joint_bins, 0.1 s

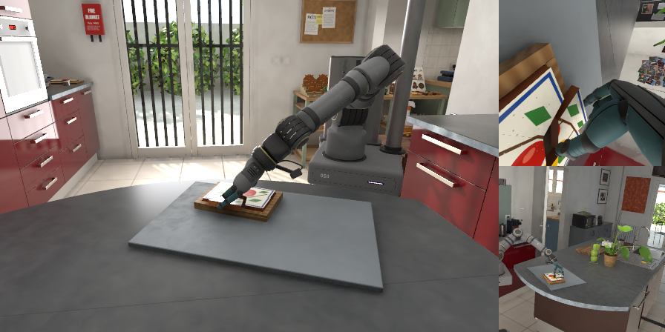R joints -31 51 -56 96 6 18 -12, 542 -216 50, -24 -64 -73, 97 -20 -15, 44, tips 13 1 105, 12 78 106, 5 36 61. Torso joints 573. Base. Camera 1204 88 401, -88 -34 -35, -36 93 1

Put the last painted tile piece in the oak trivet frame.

125 128 127 129 128 129 129 137 128 128 128 128 128 128 128 128 129 128 128 128 128
